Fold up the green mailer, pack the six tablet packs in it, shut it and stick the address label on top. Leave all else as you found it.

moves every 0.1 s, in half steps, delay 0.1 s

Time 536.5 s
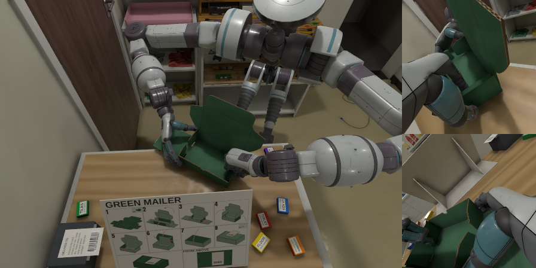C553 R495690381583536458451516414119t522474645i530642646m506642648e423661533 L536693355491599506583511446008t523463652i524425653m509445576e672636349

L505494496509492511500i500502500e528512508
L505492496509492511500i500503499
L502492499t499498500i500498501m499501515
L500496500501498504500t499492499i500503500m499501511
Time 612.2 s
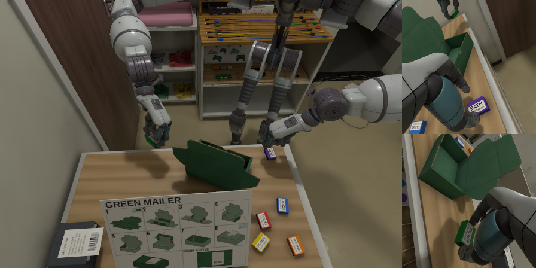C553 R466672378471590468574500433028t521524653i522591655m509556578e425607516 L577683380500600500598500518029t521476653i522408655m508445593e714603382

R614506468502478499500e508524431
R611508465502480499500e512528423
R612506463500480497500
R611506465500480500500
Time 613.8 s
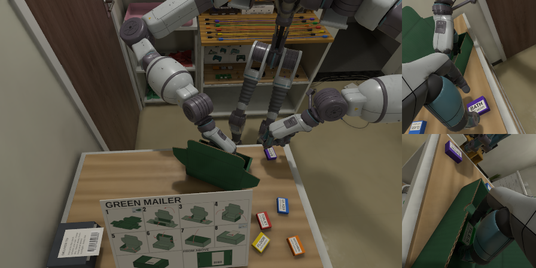C553 R522696361484591461593500462028t521524653i522591655m509556578e438630479 L577683380500600500598500518029t521476653i522408655m508445593e715603382

hold
Rt500509499i501491499 L499516496500496500500
Rt499500500i500499500 L498542491500488500500
R500476500t500499500i500501500 L498560491500486500500t500495500i500504500
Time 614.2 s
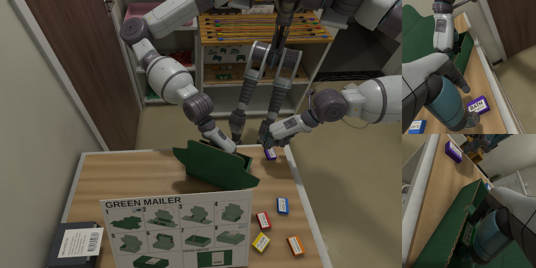C553 R522695361484591461593500462029t521524653i522592655m509556578e438630479 L577687379500600500598500521029t521476653i522408655m508445593e714605382

R500432500e488464495 L498560494t501494500i501506499m500500499
R488398507502504499500i500499500 L499542498t500498500i500503500m500501500
R471396521506512495500i500499500 L501522502t500497500i500504500
R447424539512522490500 L501482502498496501500t500495500i501506500m500500501
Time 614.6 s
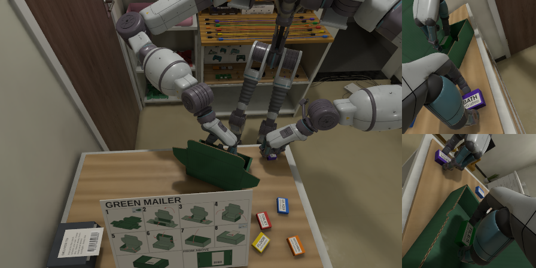C553 R520679363484591463591499459031t521523653i522593655m509556578e435622480 L576696378500600500597500525022t521472653i522413655m508446592e712609382

R425450551515530487500 L500438500499492498500t500491500i501506500e510474500
R413474561517534486500 L489406499499484498500t499500500i500502500e501466492
R410482564519534485500t500501500 L472400497500472500500t500496499i500506499m500500499e485474481
R408486565519534485500 L447422495500464500500t501490497i502513496m500501496
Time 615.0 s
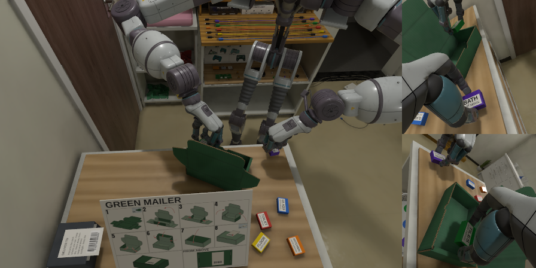C553 R504672375486596476580497440031t521523653i521593655m509556578e428615496 L574681378500600500594500535018t521469653i523416655m508446593e713605381

R409484562519536485500i500498500 L419454489499462498500t502484496i503517495
R409486562519536485500i500498499 L399482487499464498500i502515496m500500496
R406486559517536483500t500502499e487456588 L389496488499462498500t502483496i502515496m500500496e367546436
R406484562516534484500e492452587 L388500486499462498500m500500496e361542441
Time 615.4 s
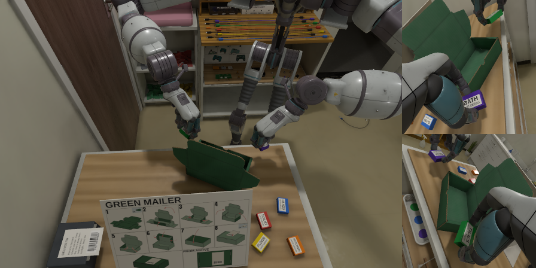C553 R486669388493599490562497422031t521522653i522592654m509556578e425607515 L557675376500600500581500558016t521468653i523418654m509446588e693611370

R407484563517534486500 L389500488497462500500m500500496e356540450
R428488551514528489500t501504500i501497500m500499514 L390502489497462500500e355540462
R462492526t501509499i501492499m500499511 L390502489497462500500m500500496e355536472
Rt502515498i502486498m500500504 L389502488497462500500e351532480
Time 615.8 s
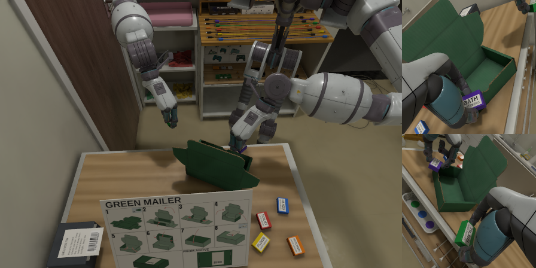C553 R472666399500600499547499412029t521524653i522592654m509554588e425600528 L535675374500600500564500577016t521468653i523418654m509446583e665618362

R502502499503500500500t501515498i502486498m500500496 L389502485497462500500m500500497e353530489
Rt501512498i502488498 L395514483497464500500m500499498e364530498
Rt500510499i501490499m500500496 L407532481497468500500e381532507
Rt500507499i500492499m500500496 L431558479499476498500m500498498e416536515
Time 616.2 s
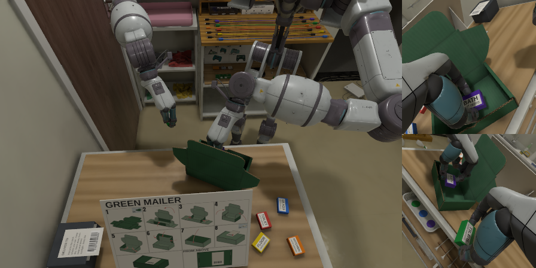C553 R472667398500600501547501412028t521525653i522592654m509554584e424600527 L515677370500600500543500590016t521468653i523418654m509445580e638624361

Rt500506499i500494499m500500496 L461580475e457540517
Rt500504500i500496500m500501498 L487584477498496501500e489536515
Rt500503500i500497500m500501500 L499574486e502532512
Rt500502500m500500502 L499546493
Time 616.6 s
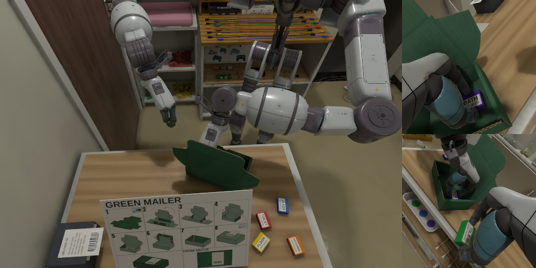C553 R473667398500600501547501412030t521524653i522593655m509555581e424601527 L509692366501600500537499593017t521468653i523418654m509444578e633631364

Ri500498500m500500504 L499522498
R498500501t500501500m500499505
Rm500500505
Ri500499500m500500504
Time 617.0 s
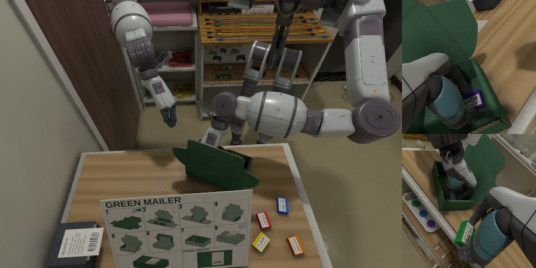C553 R472667399500600500547500412030t521523653i522593655m509554586e424601527 L509694366500600500537500593017t521468653i523418654m509444578e633632364

Rm500500503
Rt500501500m500500502
Rt501505499i501495499m500500502 Lt501492499i501508499
Rt501510498i502489498m500500499 Lt500501500i500501500
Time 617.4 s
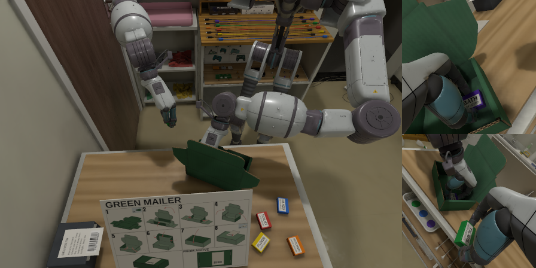C553 R472667399500600500547500412030t521523653i522593655m509554589e424601527 L509694366500600500537500593017t521468653i523417654m509444578e633632364

Rt501516497i502484497m500500496 Li500499500
Rt501517497i502484497
Ri502484497m500500496 Lt501500500i500499500
Rm500500496 Lt500501500
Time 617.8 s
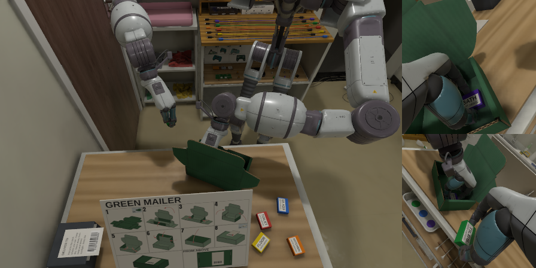C553 R472667398500600500547500412028t521525653i522591654m509554585e424601527 L509695366500600500538500593020t521470653i523416654m509444578e633633364

Rm500500496 Lt500503500i499497500
Rm500500496 Lt500504500i499497500
Lt500502500i499497500
Rm500501498 Li500497500
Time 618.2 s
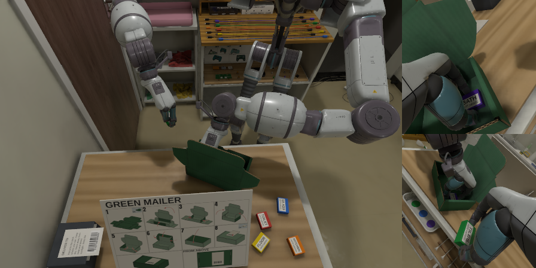C553 R472667398500600500547500412028t521525653i522591654m509554580e424601527 L509695366500600500538500593024t521473653i522414654m509444578e633633364

L503478503
L507438512
L518406519500504500500t500502500i499497500m500501504e513456481
L538402521500510500500t500503500m500502508e535448479
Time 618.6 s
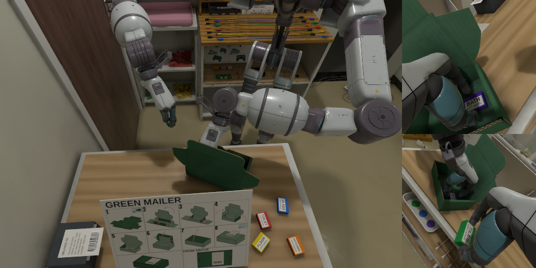C553 R472667398500600500547500412028t521525653i522591654m509555579e424601527 L511685368499600500538501592026t521474653i522411654m509444579e634629362

L561424504500516497500m500502509e567450481
L586454481502524499500i500499500m500501509e608458489
R512502493499508506500 L602478463502528499500t501501500i500499500m500500506e635462497
R529504481499520511500 L610488454502530499500m500499504e647462509
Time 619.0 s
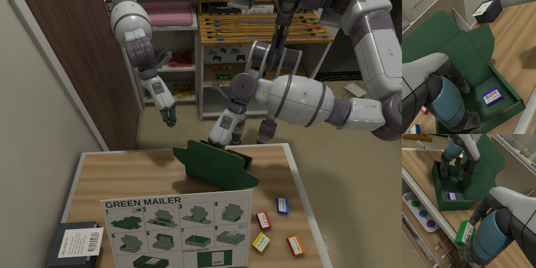C553 R473667398499600500545501411028t521525653i522591654m509555579e424601527 L526674366500600499551501586028t521476653i522408654m509447591e653620360

R545502473500530516500 L608488455502530499500m500499502e646460517
R550502469500534518500 L607488454503530500500e642458525
R550504466500536518500 L605488455503530500500e639458533
R549504465498536520500 L605486455503530500500e632456541
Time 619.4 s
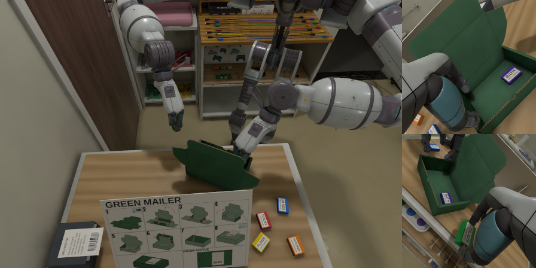C553 R481668393489599502524504403028t521525653i522591654m509555579e425605517 L547671357501600499568500573029t522476653i522408654m509446592e681612364

R549502465498536520500 L605486455501530502500e625452548
R549504468499536521500 L607490454501530502500e617454551
R549504468499536521500 L607488454503528500500e607456554
R550504466499534521500 L606488452503528500500e594456555
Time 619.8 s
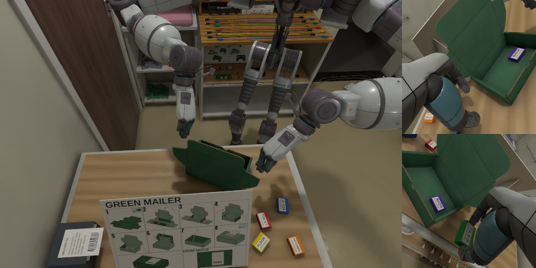C553 R490668386477597505499505400028t521525653i522591654m509555579e428614498 L567669348500600499582500558029t522476653i522408654m509446592e704603374

R549504465499534521500 L590488439503530500500
R549510465501536520500 L567494421503530500500
R547510466501536520500 L532494401501530502500
R547514466501536520500 L501498391501530502500
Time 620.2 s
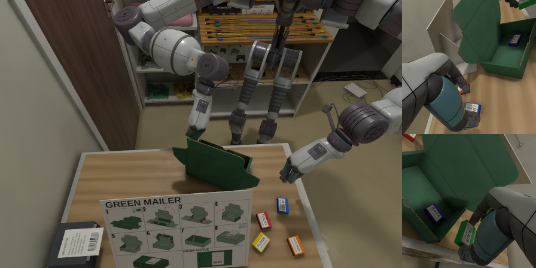C553 R499669380468594512475503403028t521525653i522591654m509555579e436622475 L581667333500600499592500540029t522476653i522408654m509446592e713598380

R551522461500530518500e565534390 L480500387500530500500
R558534455499520514500e566532401 L472500388500528500500
R550554454499510508500e557534427 L474508402500528500500
R528578461501504504500e542538463 L477522425500530500500
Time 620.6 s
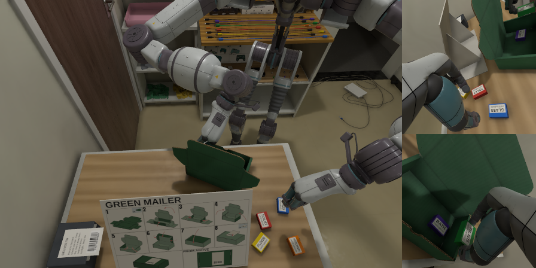C553 R509676372462591517460500408028t521525653i522591654m509555579e449629457 L577667311500600500598500521029t522476653i522408654m509446592e700600371

R506586472e524536491 L485540476499530498500
R495572481e513526503 L496546537497528500500
R495548494 L509556583497528500500
R499520498 L516554601498530501500
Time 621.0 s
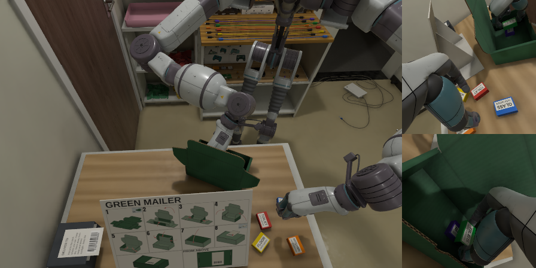C553 R509690367461590518459500409028t521525653i522591654m509555579e453634455 L575676315500600500600500501029t522476653i522408654m509446592e697605370

R501504502 L514544579500524500500e524512517
L506524542
hold
hold
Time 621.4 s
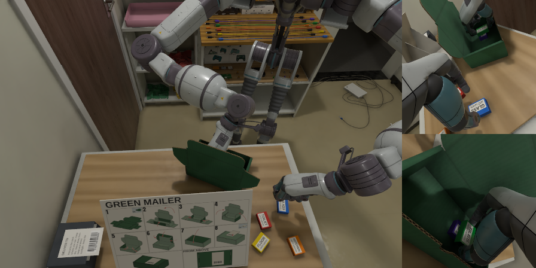C553 R509690367461590517459500409028t521525653i522591654m509555579e453635456 L577682325500600499599500490029t522476653i522408654m509446592e700606372

L498502501
hold
L501500502
hold
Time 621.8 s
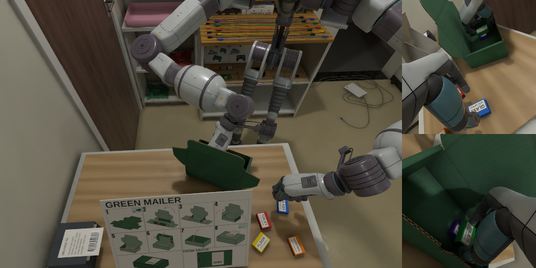C553 R509691367461590517459500409028t521525653i522591654m509555579e452635456 L577682325500600500599500490029t522476653i522408654m509446592e700607372

R500500500
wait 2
R501502502 L498520494500502500500
R501504502 L497540490
R500506500 L494556489
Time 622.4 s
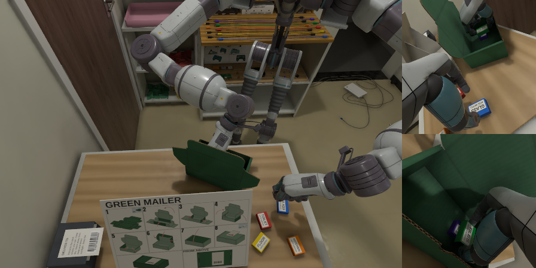C553 R510691368461590517459500409028t521525653i522591654m509555579e453635456 L577686324500600500599500489029t522476653i522408654m509446592e698609372

L496552493t500498500i500501500
L497546497t500495500i501504500
L502534499
L500520500t500499500i500501500
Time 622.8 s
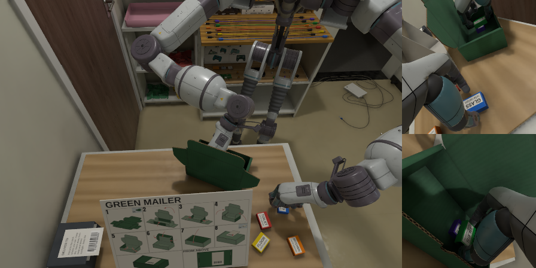C553 R510691367461590517459500409028t521525653i522591654m509555579e453635456 L576694323500600500599500489025t522473653i522410655m509446592e696613372

Lt500494499i500506499m500500499
Lt500499500i500502500m500500501
Rt501512498i501488498 L500500500t500497500i500503500m500500499
Rt500504500i500496500 Lt500492499i501508499m500500496
